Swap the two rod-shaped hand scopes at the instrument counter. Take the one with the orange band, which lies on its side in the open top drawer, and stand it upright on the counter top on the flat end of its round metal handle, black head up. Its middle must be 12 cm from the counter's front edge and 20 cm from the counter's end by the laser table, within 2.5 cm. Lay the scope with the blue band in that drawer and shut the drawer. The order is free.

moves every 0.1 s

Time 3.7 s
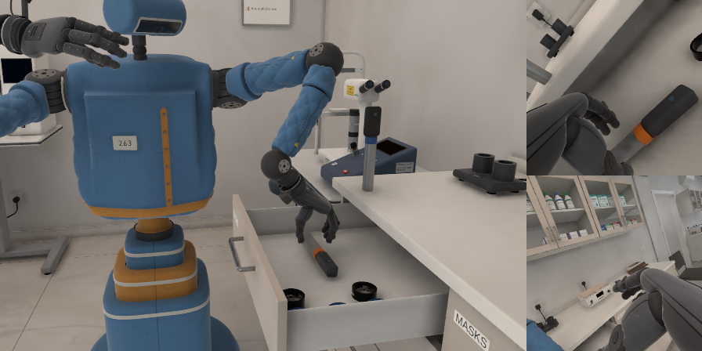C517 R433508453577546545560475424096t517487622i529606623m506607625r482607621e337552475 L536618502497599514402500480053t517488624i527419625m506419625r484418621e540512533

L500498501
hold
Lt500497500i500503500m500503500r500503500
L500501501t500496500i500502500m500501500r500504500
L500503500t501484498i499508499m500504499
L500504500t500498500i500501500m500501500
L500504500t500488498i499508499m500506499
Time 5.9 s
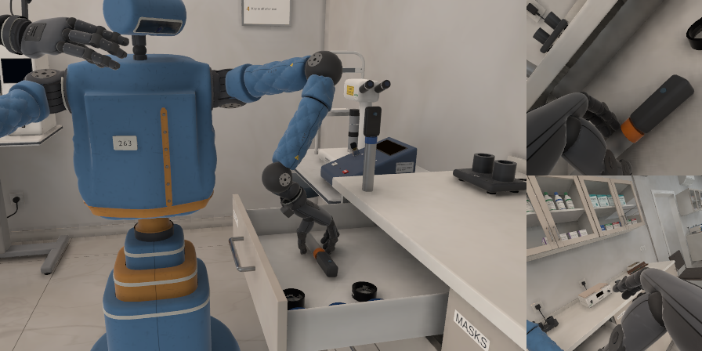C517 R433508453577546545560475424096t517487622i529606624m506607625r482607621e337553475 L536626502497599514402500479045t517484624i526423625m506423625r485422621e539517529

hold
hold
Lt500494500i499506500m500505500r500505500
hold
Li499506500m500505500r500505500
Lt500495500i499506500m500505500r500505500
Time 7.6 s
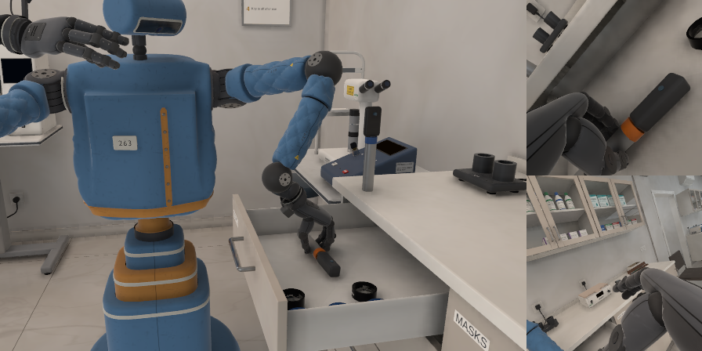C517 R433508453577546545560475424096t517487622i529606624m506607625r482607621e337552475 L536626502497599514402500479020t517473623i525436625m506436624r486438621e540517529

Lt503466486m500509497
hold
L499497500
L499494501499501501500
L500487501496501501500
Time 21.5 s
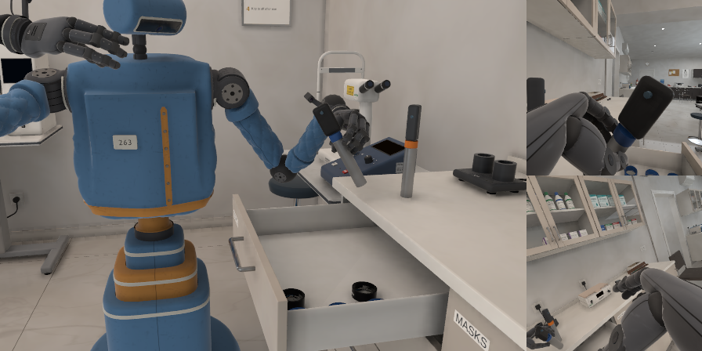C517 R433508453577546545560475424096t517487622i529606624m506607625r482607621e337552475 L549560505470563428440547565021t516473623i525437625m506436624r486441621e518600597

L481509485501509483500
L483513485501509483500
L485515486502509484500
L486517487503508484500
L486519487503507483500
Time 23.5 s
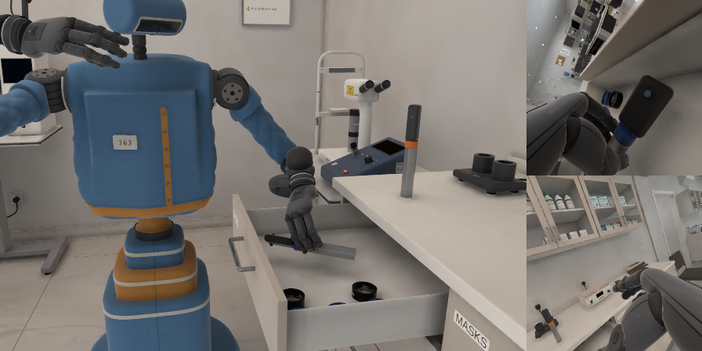C517 R433508453577546545560475424096t517487622i529606624m506607625r482607621e337552475 L530617485537589475538510592021t518474623i525437625m506436624r486442621e527595592

L498511501503502497500
hold
L499499501
hold
hold
L499499501
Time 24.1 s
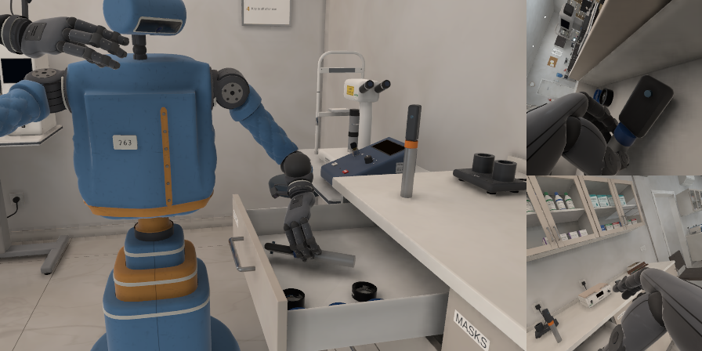C517 R433508453577546545560475424096t517487622i529606624m506607625r482607621e337552475 L530621485539589477540506592021t518474623i525437625m506436624r486442621e527595592

L500501501501501500500
L500502501
L500502500501501500500
L500503501501501500500
L500503501501501500500
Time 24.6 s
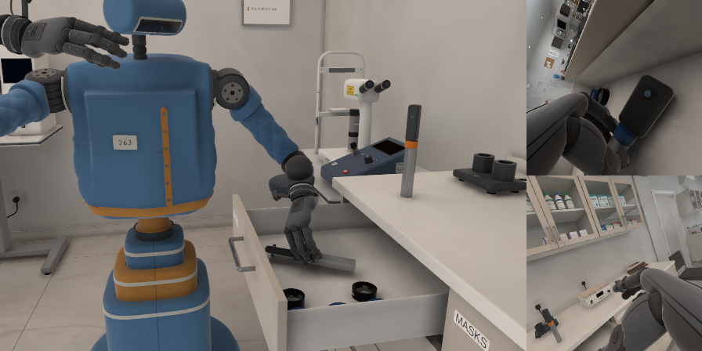C517 R433508453577546545560475424096t517487622i529606624m506607625r482607621e337552475 L530623485539589478541504591021t518474623i525437625m506436624r486442621e528595592

L499503501
L499502501
L499503501t503467487r500505498
L500503501
L500505501
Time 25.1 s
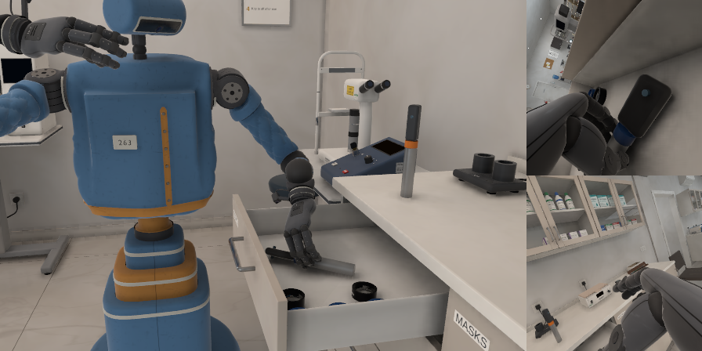C517 R433508453577546545560475424096t517487622i529606624m506607625r482607621e337552475 L530625485539589478542504591020t517473623i525437625m506436624r486442621e527595592

L500498501
hold
L500497501
hold
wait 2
L499498501t501483495i499511497m500505498r500502499
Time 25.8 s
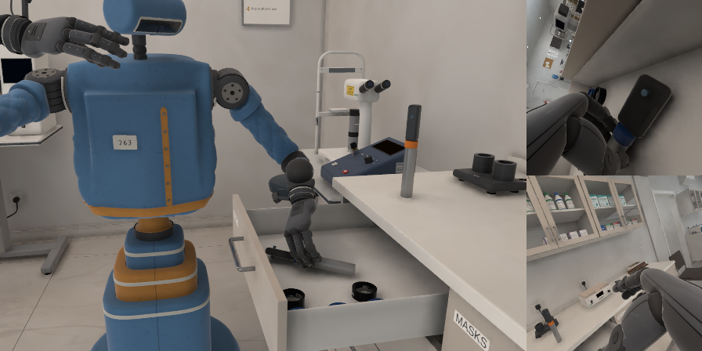C517 R433508453577546545560475424096t517487622i529606624m506607625r482607621e337552475 L530625485539590478542504591020t517473623i525437625m506436625r486442621e528595592

Lt499500500i500501500m500501500r500501500
Lt500501500i500499500m500499500r500499500
Lt500501500i500499500m500499500r500498500
L500498501t500501500i500498500m500498500r500497500
Lt500502500i500498500m500497500r500496500
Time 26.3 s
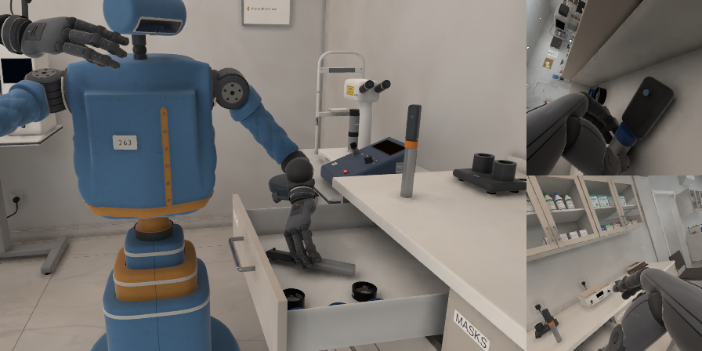C517 R433508453577546545560475424096t517487622i529606624m506607625r482607621e337552475 L530625485539590478542504591026t517476623i525434625m506434625r486440621e528595592

Lt500507500i501491499m500492500r499487500
Lt500510500i501488499m500488500r499487500
Lt500507500r499488500
Lr499492500
Li500499500
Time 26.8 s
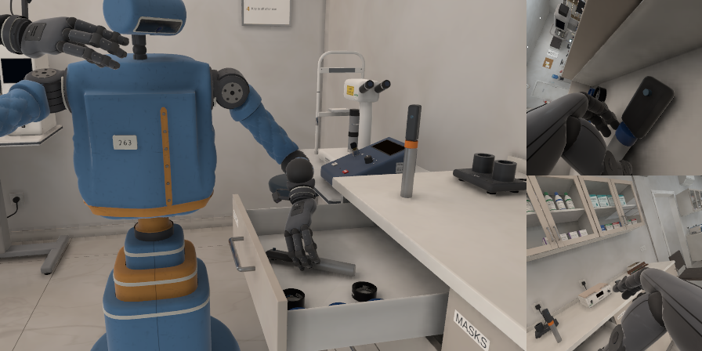C517 R433508453577546545560475424096t517487622i529606624m506607625r482607621e337552475 L530625485539590478542504591047t517485623i526421625m506422625r485424621e528595592

Lr500497500
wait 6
L500499501
hold
hold
hold
L499495500t500503500i500497500m500497499r500497500
L499489500500501499500
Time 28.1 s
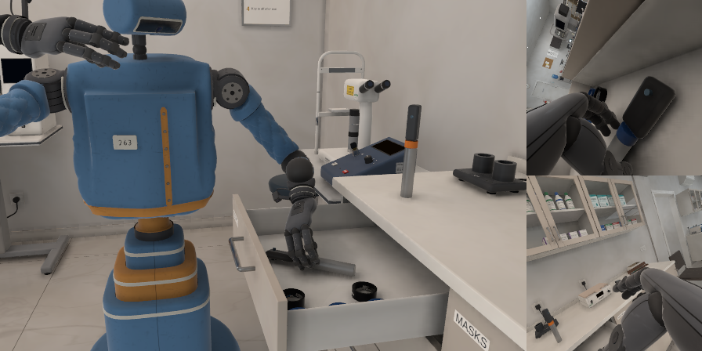C517 R433508453577546545560475424096t517487622i529606623m506607625r482607621e337552475 L530624485539590478542504591050t517487623i527420625m506420624r484420621e528594592

L498478498500501497500m500498500
L495468495500501495500
L492460491501501494500
L489455486501501493500
L484454481501501493500
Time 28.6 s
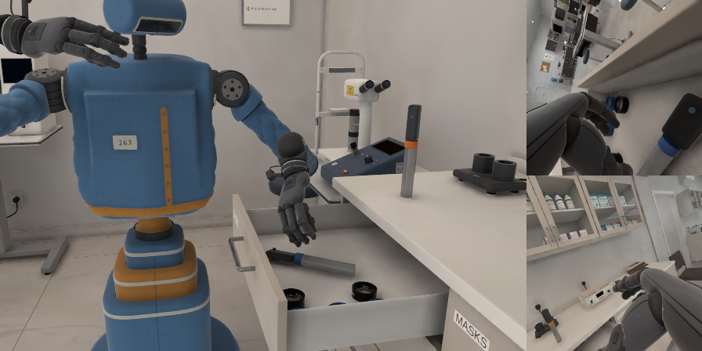C517 R433508453577546545560475424096t517487622i529606624m506607625r482607621e337552475 L527604479548585478544498590053t517488623i527419625m506418625r484419621e533591581

L481455476502500492500e499495442
L477460470502498492500
L472467466503496493500
L469476463504494494500
L466484460505493494500
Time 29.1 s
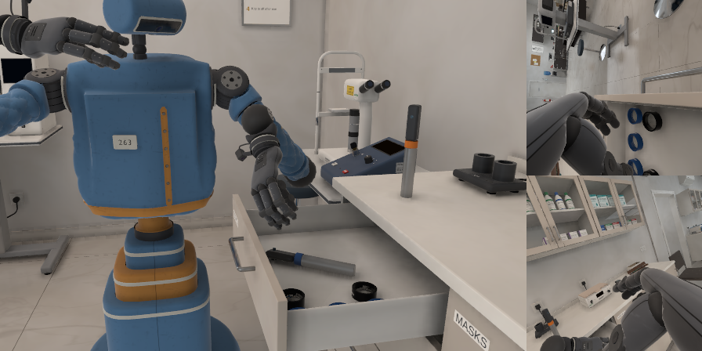C517 R433508453577546545560475424096t517487622i529606624m506607625r482607621e337552475 L513587461560579488536486592053t517488623i527419625m506418625r484419621e528587546

L464495459506492494500
L464505461507491494500
L465517463508489494500
L468526466508488495500
L474531471509488496500
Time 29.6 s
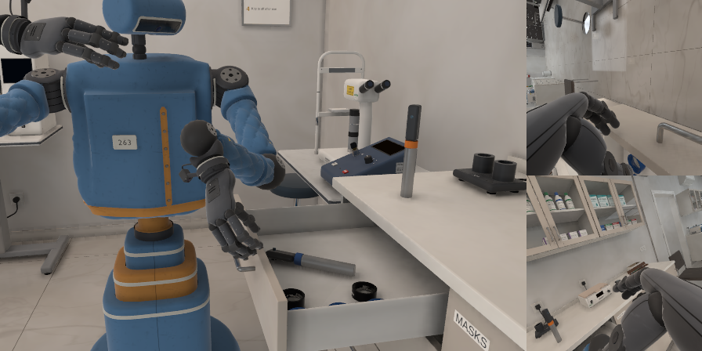C517 R433508453577546545560475424096t517487622i529606623m506607625r482607621e337552475 L495595441568572514514468594053t517488623i527419625m506418625r484419621e505580519

L481534475509488496500
L489532481508490497500
L496528487506491498500
L502521493504493499500
L504513498503497500500
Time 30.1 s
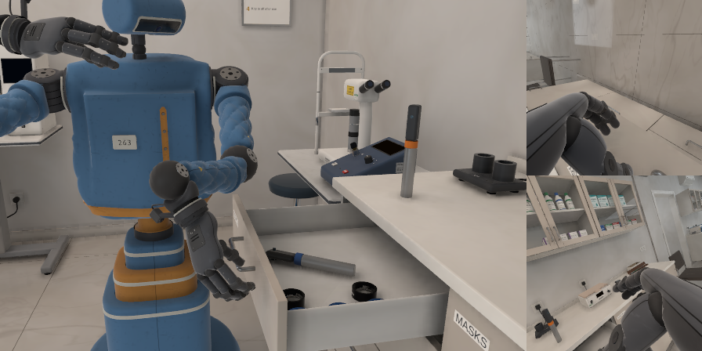C517 R433508453577546545560475424096t517487622i529606624m506607625r482607621e337552475 L492609433568565536496455589053t517488623i527419625m506418625r484419621e488573509

L504505500501499500500
hold
hold
hold
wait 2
L501499502
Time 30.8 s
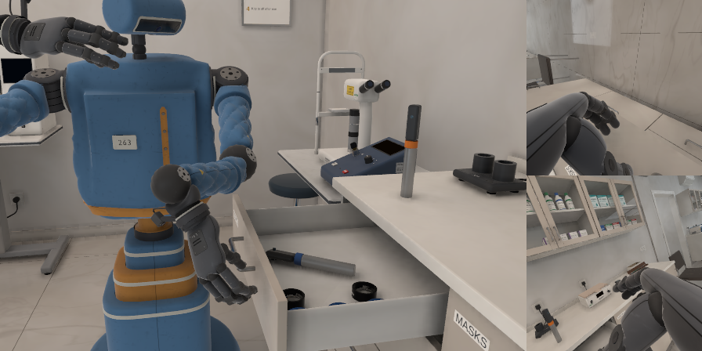C517 R433508453577545545560475424096t517487622i529606623m506607625r482607621e337552475 L492610433567565536496455589053t517488623i527419625m506418625r484419621e487572508

hold
L501499502
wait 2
L502499502
L504499502
L508499503
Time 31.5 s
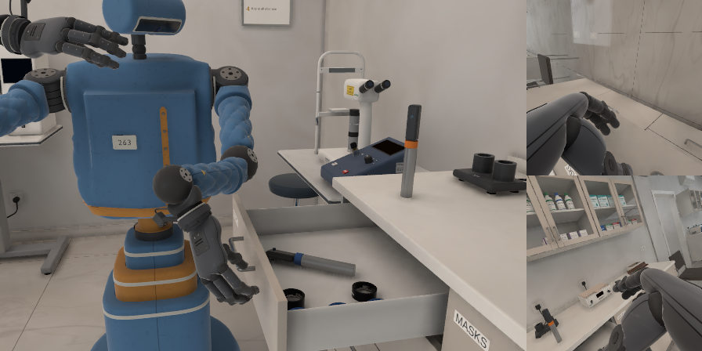C517 R433508453577545545560475424096t517487622i529606624m506607625r482607621e337552475 L493610433567565536496455589053t517488623i527419625m506418625r484419621e488573509

L512498504
L519499505
L526499506500499500500
L536499508
L541499509
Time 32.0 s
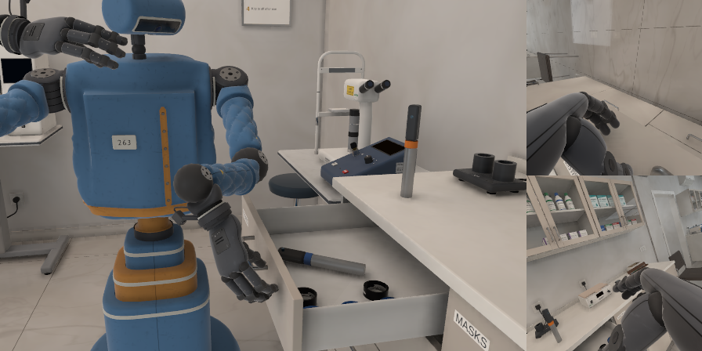C517 R432508453577545545560475424096t517487622i529606624m506607625r482607621e337552475 L504610435567565536496455589053t517488623i527419625m506418625r484419620e496575512

L545499510500499500500r500499501
L546499511
L546499511
L545499510
L545499510
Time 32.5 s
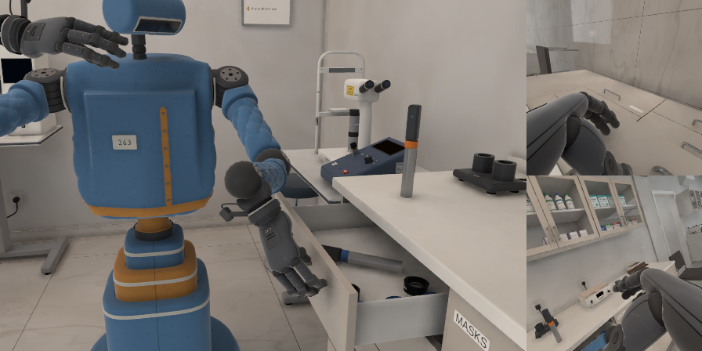C517 R433508453577545545560475424096t517487622i529606623m506607625r482607621e337552475 L527610440567565536496455589053t517488623i527419625m506418625r484419621e509577518

L545499511
L546499511
L545500510r500499500
L542500510
L538499510r500498500
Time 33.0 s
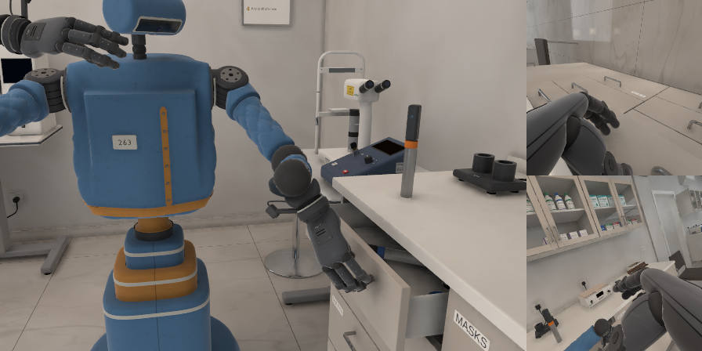C517 R433508453577546545560475424096t517487622i529606624m506607625r482607621e337552475 L550610445567565536496455589053t517488623i527419625m506418625r484419621e520575525

L534499509
L531499508
L525499506
L519499505
L512498503
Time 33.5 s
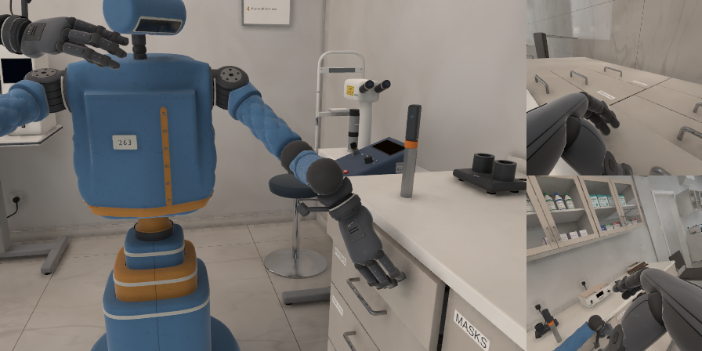C517 R433508453577546545560475424096t517487622i529606623m506607625r482607621e337552475 L564610448567565536496455589053t517488623i527419625m506418625r484418621e525573528

L508498503r500500501
Lr500501500
hold
hold
hold
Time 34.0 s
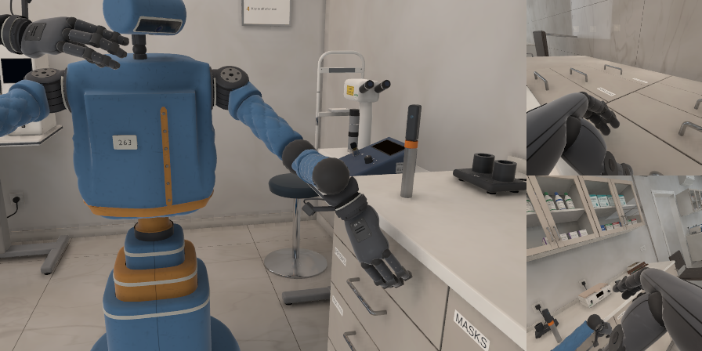C517 R433508453577546545560475424096t517487622i529606623m506607625r482607621e337552475 L566610449567565537495455589053t517488623i527419625m506418625r484418621e526573528

hold
L497498501
hold
hold
hold
L500498501
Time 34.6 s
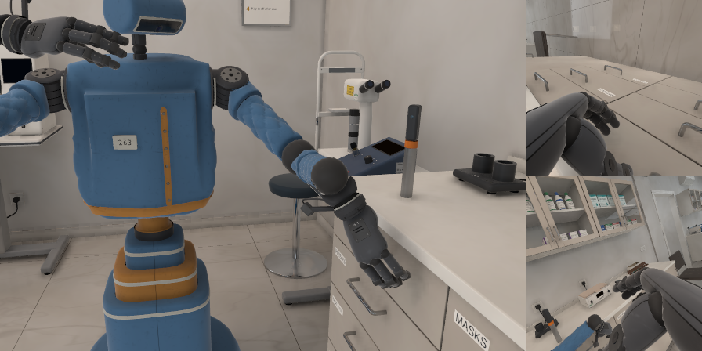C517 R433508453577546545560475424096t517487622i529606624m506607625r482607621e337552475 L566610449567565536495455589053t517488623i527419625m506418625r484418621e526573528

L502498501
L504498501
L505497502
L505497502
L505498502
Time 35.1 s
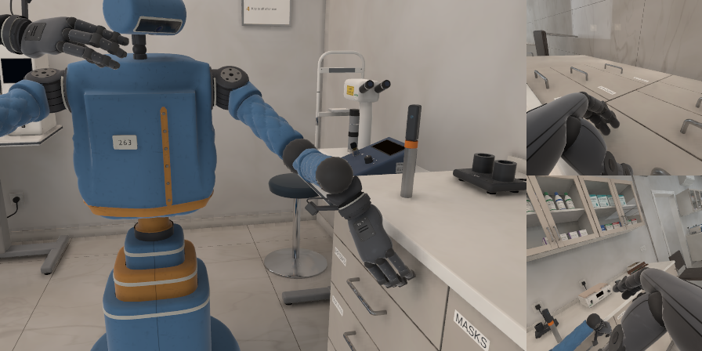C517 R433508453577546545560475424096t517487622i529606624m506607625r482607621e337552475 L568610449567565536495455589053t517488623i527419625m506418625r484418621e527572528

L504498503
L505498503
L507498503
L500498501500500500500
L499498502
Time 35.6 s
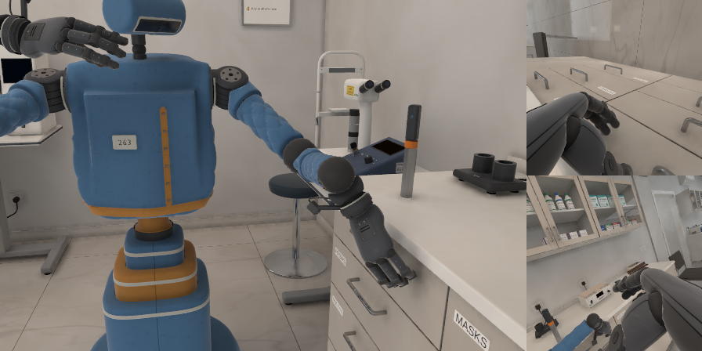C517 R433508453577546545560475424096t517487622i529606624m506607625r482607621e337552475 L569610449567565536497454589053t517488623i527419625m506418625r484418621e527572528

hold
hold
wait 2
L499498501500499500500
L495498501
L490497499500499499500
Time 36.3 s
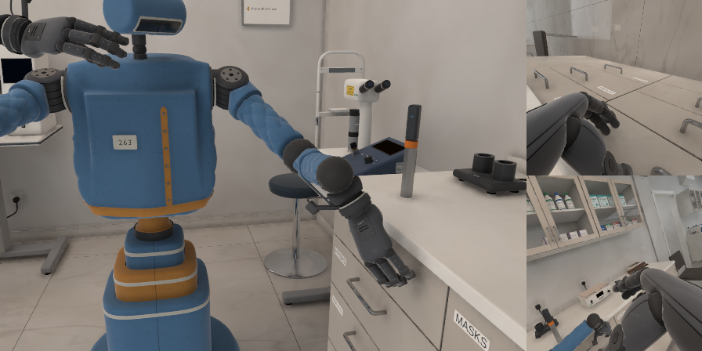C517 R433508453577546545560475424096t517487622i529606624m506607625r482607621e337552475 L568610449567565537496455589053t517488623i527419625m506418625r484418621e527572528

L480495497
L472493495
L465492494
L460491493
L462491493500499500500
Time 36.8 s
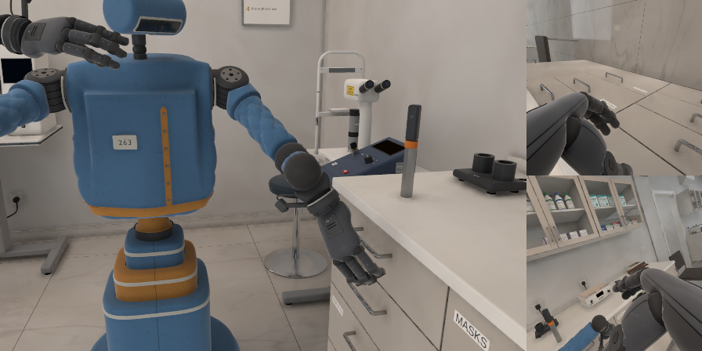C517 R433508453577546545560475424096t517487622i529606624m506607625r482607621e337552475 L550607445567565537495455589053t517488623i527419625m506418625r484418621e521574525

L469493494
L478495496
L487496499
L494497500
hold
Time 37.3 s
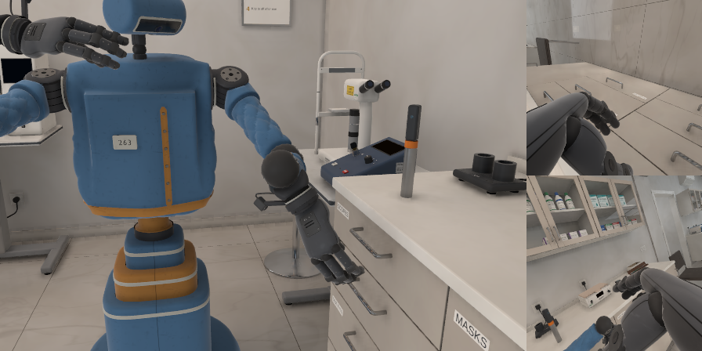C517 R433508453577546545560475424096t517487622i529606624m506607625r482607621e337552475 L542605443567564537494455589053t517488623i527419625m506418625r484418621e517574521

hold
hold
hold
hold
L501498502
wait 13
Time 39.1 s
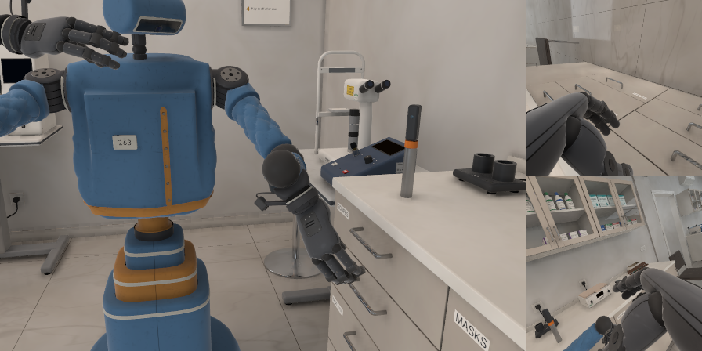C517 R433508453577546545560475424096t517487622i529606623m506607625r482607621e337552475 L542605443567564537494455589053t517488623i527419625m506418625r484418621e517574521

hold
hold
hold
hold
hold
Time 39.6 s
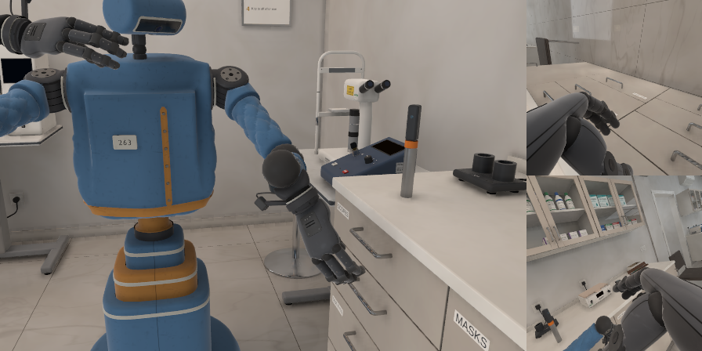C517 R433508453577546545560475424096t517487622i529606624m506607625r482607621e337552475 L542605443567564537494455589053t517488623i527419625m506418625r484418621e517574521

done
